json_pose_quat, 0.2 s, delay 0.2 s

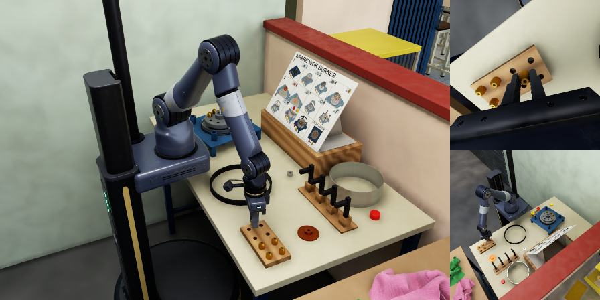R 164 -398 66, 0 0 -100, 33 94 0, 19. Base. Camera -369 -1248 965, 39 76 -53, 88 -47 -2
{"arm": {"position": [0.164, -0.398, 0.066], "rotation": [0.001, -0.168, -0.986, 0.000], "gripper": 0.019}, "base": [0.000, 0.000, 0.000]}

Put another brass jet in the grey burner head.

{"arm": {"position": [0.202, -0.308, 0.087], "rotation": [0.001, -0.167, -0.986, -0.001], "gripper": 0.000}}
